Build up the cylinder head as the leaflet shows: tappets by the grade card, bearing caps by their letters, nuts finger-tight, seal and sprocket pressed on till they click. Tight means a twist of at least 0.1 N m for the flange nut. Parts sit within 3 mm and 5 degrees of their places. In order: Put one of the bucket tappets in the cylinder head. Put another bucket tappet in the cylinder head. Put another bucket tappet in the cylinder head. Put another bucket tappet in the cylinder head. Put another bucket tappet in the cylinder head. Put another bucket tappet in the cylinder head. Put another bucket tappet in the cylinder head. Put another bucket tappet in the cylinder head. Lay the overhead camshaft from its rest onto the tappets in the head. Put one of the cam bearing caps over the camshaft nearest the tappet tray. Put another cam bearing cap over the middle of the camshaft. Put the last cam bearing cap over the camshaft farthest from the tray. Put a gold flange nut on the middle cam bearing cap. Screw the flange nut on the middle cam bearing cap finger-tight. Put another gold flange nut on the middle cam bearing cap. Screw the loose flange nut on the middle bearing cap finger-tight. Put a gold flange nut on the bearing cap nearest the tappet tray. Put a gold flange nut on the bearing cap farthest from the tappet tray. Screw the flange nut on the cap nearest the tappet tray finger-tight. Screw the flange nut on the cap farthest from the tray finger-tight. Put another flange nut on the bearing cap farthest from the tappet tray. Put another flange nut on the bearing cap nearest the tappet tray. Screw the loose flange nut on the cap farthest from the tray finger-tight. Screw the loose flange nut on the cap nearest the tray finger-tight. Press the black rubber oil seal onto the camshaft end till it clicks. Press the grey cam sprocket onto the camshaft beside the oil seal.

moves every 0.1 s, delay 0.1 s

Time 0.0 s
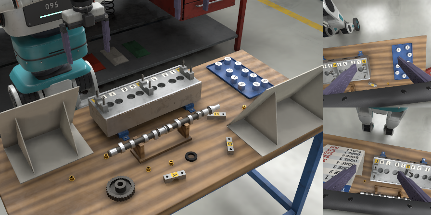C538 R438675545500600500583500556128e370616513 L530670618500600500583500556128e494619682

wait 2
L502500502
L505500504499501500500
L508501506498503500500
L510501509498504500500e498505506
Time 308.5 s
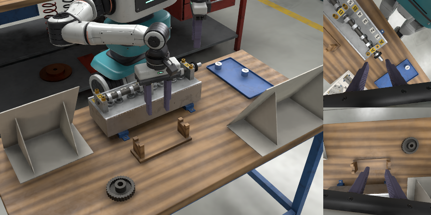C538 R495699495500600501407501463048e425638520 L533686588500600500496500600052e570602651

R471537459
R471537459
R471537459499501500500
R472537459
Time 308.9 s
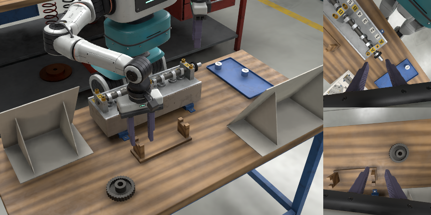C538 R483715477500600501406500465048e421645519 L533686588500600500496500600052e570602651

R474535461499501500500
R478529467
R482523473499501500500
R488516482
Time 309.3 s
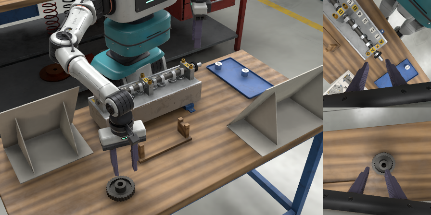C538 R471730460500600501406500466048e425652519 L533686588500600500495500600052e570602651

R494510489
R498504494
R500501498
hold
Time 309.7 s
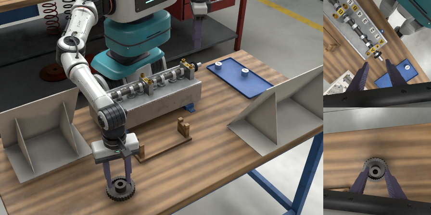C538 R467735455500600500406500467048e430655518 L533686588500600500495500600052e570602651

hold
R501503502
R502506504
R501510505
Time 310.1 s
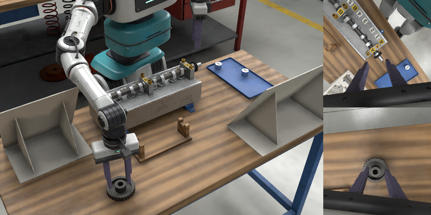C538 R467736455500600500406500467048e429655519 L533686588500600500495500600052e570602651

R500513504
R500512503
R501508501500500500460
R500504500500500500460
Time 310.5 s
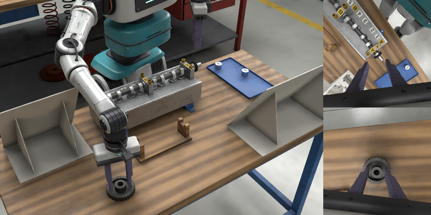C538 R467741457500600500406500467048e428657519 L533686588500600500496500600052e570602651

R500501500500500500460
R500500500
R500500500500500500490
R500500500500500500490
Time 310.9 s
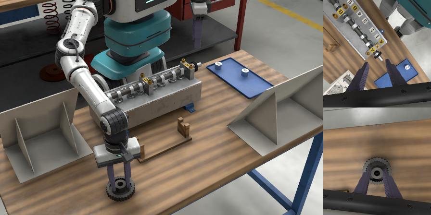C538 R467742457500600500406500467035e428658519 L533686588500600500495500600052e570602651

R500499500500500500490
R500491500
R501480501
R504462506
R509448513
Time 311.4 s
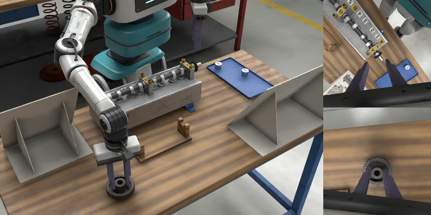C538 R467738457500600500406500467035e427656519 L533686587500600500495500600052e570602651

R519447526500500498500
R527455539501500497500e483480503 L500500500500501500540
R533466548504499493500e483486504 L502499499499505502540e503501503
R537473552506499489500e483494504 L504497498498512504540
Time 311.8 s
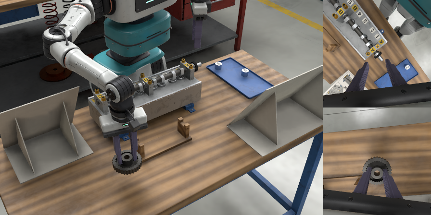C538 R475718467502600500406502467035e419647520 L533686587500600500496500600052e570602651

R539475554506499487500e484497504 L508494496496523507540
R540476555506499486500e486497504 L511491494493532509540
R540475555507499486500 L514489493490538510540
R540474555507499486500 L515488491488541510540
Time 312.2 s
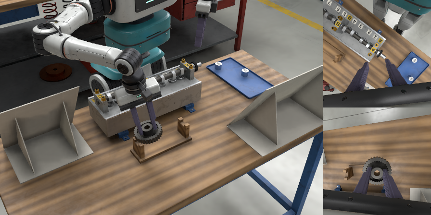C538 R491707490520598507408521466035e412645522 L536684586490599496527507596052e577608655

R540474554506498486500 L515488491485542509540e522529514
R539475554506498486500 L515488491483541508540e518527513
R539474554506499486500 L515487492481541507524e515527511
R540473554506499486500 L515487492479540506500e513527508
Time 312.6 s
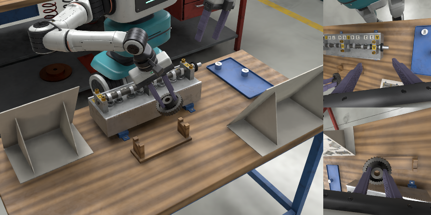C538 R508697513538591516415541467035e410645522 L543678582470595487575532559100e587621662

R540473554506499486500 L515487492477539505500e511526507
R540473554506499485500 L515487491476538505500e508524504
R539473554506498485500 L515487491474536504500
R537473552506498486500 L515486491472535503500
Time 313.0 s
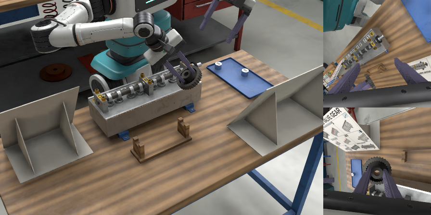C538 R525687537555580522426560470035e413644521 L550673578452585480587548495106e592632665

R533476545505499488500e518493497 L516486492469534502500
R527480537505500490500 L515486492468532502500
R519485526503500492500 L515486492467530501500
R512490516502499494500 L513488490466528500500
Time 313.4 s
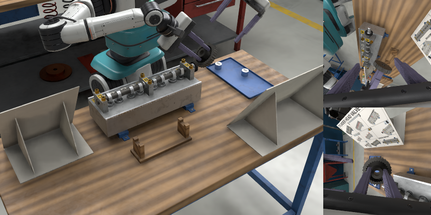C538 R538678556567568528437573473035e420641520 L556666574436572473567535434106e594642664

R506494507 L504496485473521500500e498514488
R502497502 L492507480482513500500e497510486
L480515481490506500500
L475520486
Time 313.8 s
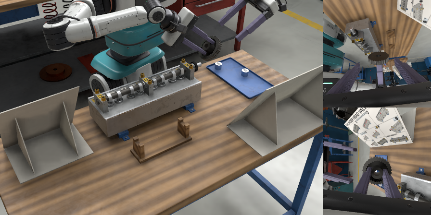C538 R542675560570565530441576474035e422640520 L558665568426559469541503409106e593649659

L479517492
L487510495
L494504498
hold
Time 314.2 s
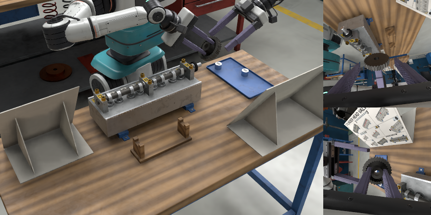C538 R542675560570565530441576474035e422640520 L550672564425558468539500408106e592653657

R500498500501500499500
hold
hold
L496503498
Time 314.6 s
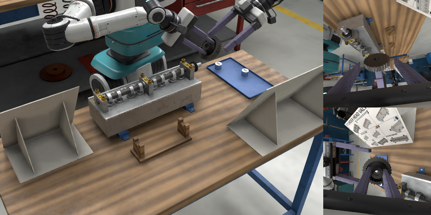C538 R542675560570564530441577475035e422641520 L549672564425558468539500408106e592654657

L491508496
L484513494
L481515493
L485512494
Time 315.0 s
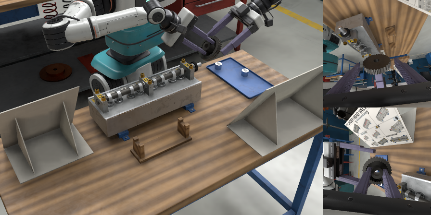C538 R542675560570564530441577475035e422641520 L546675562425558468539500408106e592655656

L490507496500500499500
hold
L499501500
L500500500
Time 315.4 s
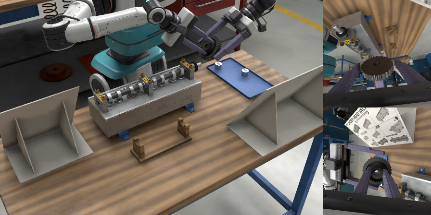C538 R542675560570564530441577475035e422641520 L541679560426559468539500408106e591657654

L500500500500500500460
L500500500500500500460
L500500500500500500460
hold
L500500500500500500460
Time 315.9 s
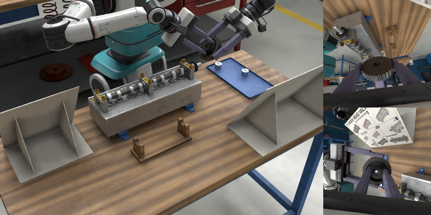C538 R542675560570564530441577474035e422641520 L541679560426559468540500408090e591657654

L500499500500500500490
L500499500500500500490
L500499500500500500490
hold
L500500500
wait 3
R500500501500500500515
hold
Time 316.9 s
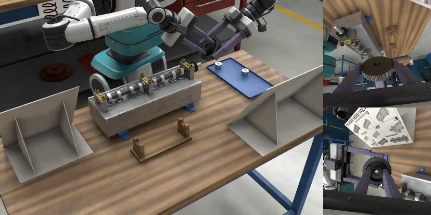C538 R542675560570564530441577475035e422640520 L541679560426559468539500408090e591657654

hold
hold
hold
hold
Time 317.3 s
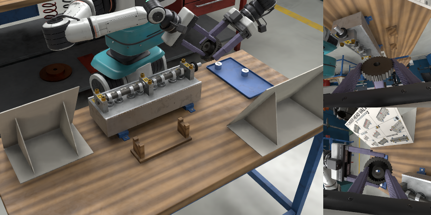C538 R542675560571564530441577475050e422640520 L541679560426559468539500408090e591657654

R496498498
R491493496
R482487489
R472483479
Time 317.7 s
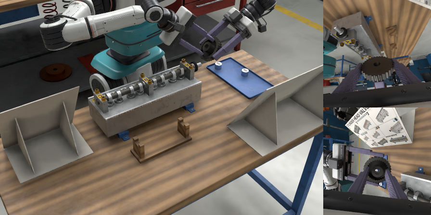C538 R539673559570564530441577475050e420640520 L541679560426559468539500408090e591657654

R466488467497500508500
R464501456491500521500
R466512451486500532500 L501499501502498501500
R468517449484500538500e542471497 L501501503507495501500
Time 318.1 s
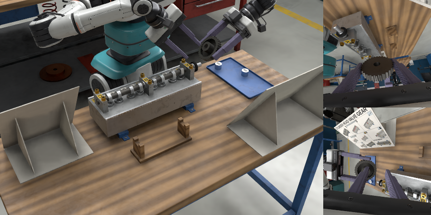C538 R524670543557579524427561469050e413639522 L541679560426559468540500408090e591657654

R470516452484500537500e546470500 L500503506515490500500
R474512459486500532500 L500504509524484500500
R480508470489501524500e524490502 L500505511530478499500e501475500
R487505480492501516500e522490503 L500506513533474499500e500472499
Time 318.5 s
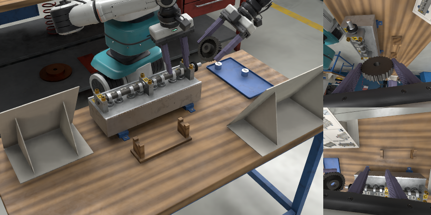C538 R513676524512599506409513461050e430628522 L541681563432568472556525421090e592653655

R493503489495500510500 L501506514534471498500e498472499
R497501496 L501507514533469497500
L501507514531467496500
L501506514530466495500
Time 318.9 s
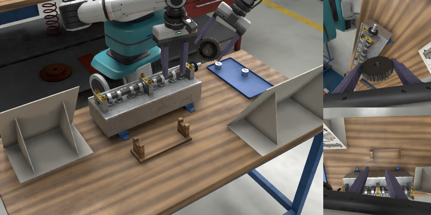C538 R510677520500600500408500461050e437626522 L541685569445582482583549473090e591641654

L501505514528465493500e492472494
L501506514526465492500e490471493
R500500500 L501506514524463491500e489473493
L501505514523462490500e487475492
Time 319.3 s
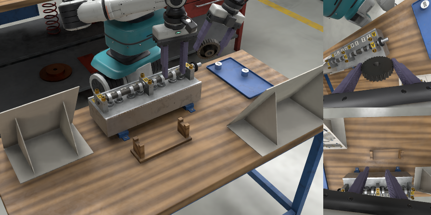C538 R510677520500600500408500461050e436626522 L542688575462592494584537538090e588630652

L502504514521462489500e486475491
L502504514519461488500e484475491
L502505514517460486500e482475490
L501505514515460485500e480476489
